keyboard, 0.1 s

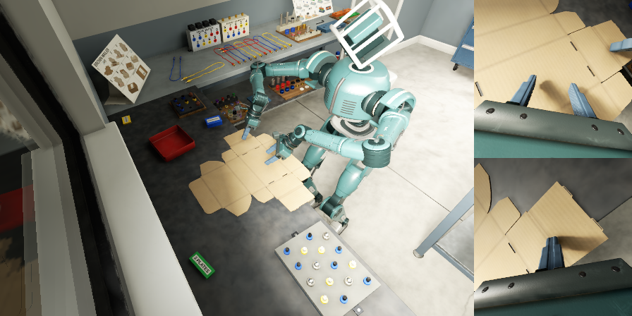R -20 913 1025, -40 88 -26, -7 25 97, 0. L 89 900 866, -66 74 10, 15 0 99, 61. Base. Camera 1831, -4 72 69, 100 6 0

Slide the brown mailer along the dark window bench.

L> z35
